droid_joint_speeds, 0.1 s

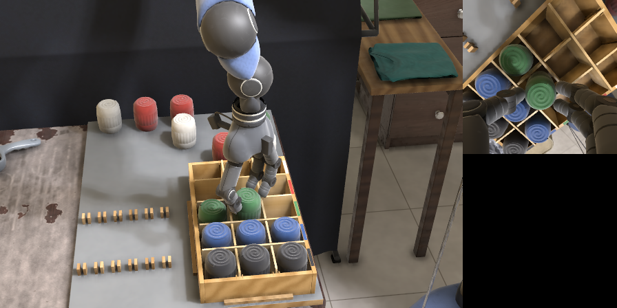R joints 55 73 -86 116 -67 -22 -49, 509 -481 124, 0 -1 -100, -100 4 0, 45, tips 0 -34 176, 15 33 178, -15 33 178. Torso joints 906. Camera 1306 68 972, -64 -47 -61, -59 81 -1

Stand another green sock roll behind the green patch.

[-0.05, -0.04, -0.02, -0.07, 0.07, -0.03, -0.05, 0.80, 0.000, 0.000, 0.000, 0.000, 0.000, 0.000, 0.000, 0.000, 0.000, 0.000]
